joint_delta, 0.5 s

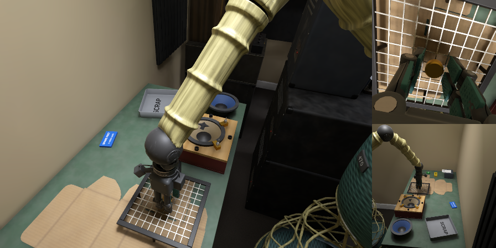R joints 130 -15 36 96 -30 -39 59, 652 203 68, 0 0 -100, 0 -100 0, 40. Torso joints 591. Camera 487 486 644, 28 -70 -65, -92 -39 2

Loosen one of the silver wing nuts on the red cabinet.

R521511510505510482495493
